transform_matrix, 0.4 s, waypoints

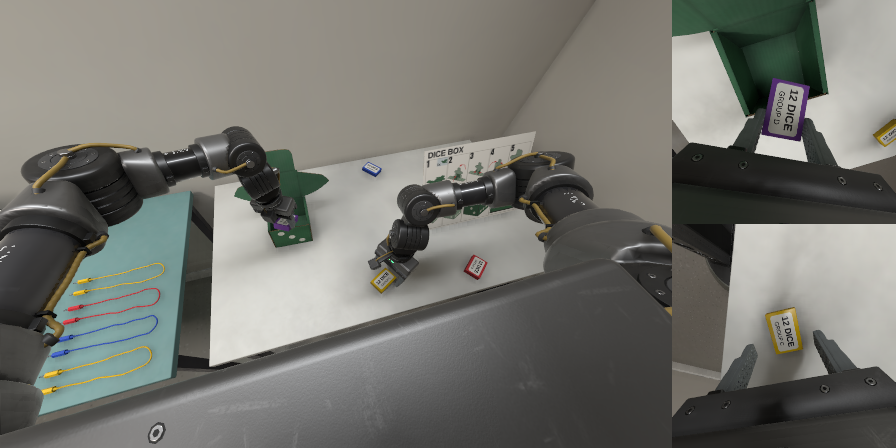R 335 -243 75, -5 9 -99, 89 46 0, 76. L 545 34 166, 8 -10 -99, -52 -85 4, 49. Base. Camera 118 -19 765, 53 -14 -84, -26 -97 0
right matrix: -0.457 0.888 -0.051 0.335 0.883 0.460 0.093 -0.243 0.106 -0.003 -0.994 0.075; gripper: 0.076
left matrix: 0.850 -0.521 0.080 0.545 -0.513 -0.853 -0.097 0.034 0.118 0.041 -0.992 0.166; gripper: 0.049
base: 0.000 0.000 0.000

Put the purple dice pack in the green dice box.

right matrix: -0.455 0.889 -0.051 0.335 0.884 0.458 0.092 -0.242 0.105 -0.003 -0.994 0.075
left matrix: 0.920 -0.385 0.068 0.578 -0.383 -0.923 -0.034 0.026 0.076 0.005 -0.997 0.178; gripper: 0.039
